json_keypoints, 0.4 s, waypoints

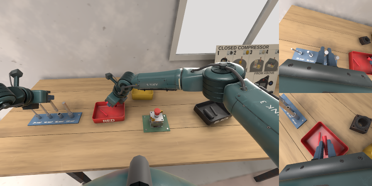R 535 149 74, 24 50 -83, 89 -45 -2, 14. L 499 410 147, 70 5 -71, 6 -100 -1, 10. Base. Head 0 42. Camera 113 0 524, 74 0 -67, 0 -100 0
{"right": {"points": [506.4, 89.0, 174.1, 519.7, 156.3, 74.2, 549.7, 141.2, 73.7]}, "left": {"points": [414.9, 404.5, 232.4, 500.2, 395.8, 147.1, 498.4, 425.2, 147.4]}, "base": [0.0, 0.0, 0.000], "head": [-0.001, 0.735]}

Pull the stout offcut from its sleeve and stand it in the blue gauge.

{"right": {"points": [504.5, 88.7, 129.1, 523.2, 153.2, 29.1, 541.5, 144.2, 28.7]}, "left": {"points": [413.7, 404.7, 213.8, 499.5, 401.5, 129.3, 498.2, 421.4, 129.6]}, "base": [0.0, 0.2, 0.000]}
